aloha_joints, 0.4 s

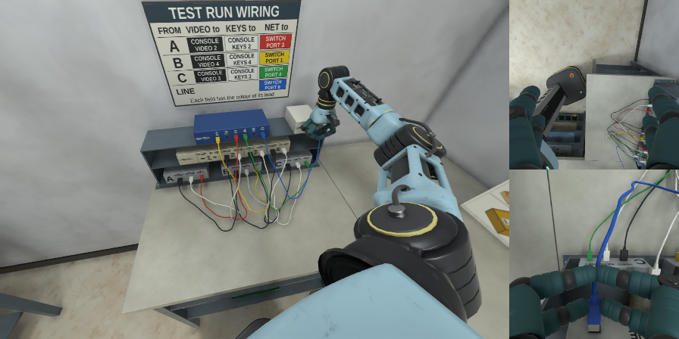R joints 50 74 -34 65 73 -101 -80, 436 -606 221, -1 0 -100, 44 90 0, 0, tips 19 -4 109, 19 7 109, -19 12 107, -19 -12 107. L joints 148 17 -146 40 -33 115 -17, 500 276 574, 0 0 -100, 91 -43 0, 112, tips 19 66 131, 19 -66 131, -19 -66 131, -19 66 131. Torso joints 764. Base. Head -38 45. Camera 117 -52 646, 56 -44 -71, -62 -79 0
[2.580, 0.293, -2.545, 0.698, -0.584, 2.008, -0.299, 1.00, 0.019, 0.066, 0.131, 0.019, -0.066, 0.131, -0.019, -0.066, 0.131, -0.019, 0.066, 0.131, 0.881, 1.291, -0.591, 1.127, 1.273, -1.771, -1.394, 0.00, 0.019, -0.004, 0.109, 0.019, 0.007, 0.109, -0.019, 0.012, 0.107, -0.019, -0.012, 0.107, 0.764, 0.000, 0.000, 0.000, -0.664, 0.785]

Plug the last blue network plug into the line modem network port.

[2.567, 0.284, -2.544, 0.679, -0.583, 2.013, -0.303, 1.00, 0.019, 0.066, 0.131, 0.019, -0.066, 0.131, -0.019, -0.066, 0.131, -0.019, 0.066, 0.131, 1.002, 1.189, -0.619, 0.977, 1.159, -1.793, -1.466, 0.01, 0.019, 0.008, 0.098, 0.019, -0.011, 0.092, -0.019, -0.005, 0.094, -0.019, 0.004, 0.093, 0.764, 0.000, 0.000, 0.000, -0.663, 0.785]
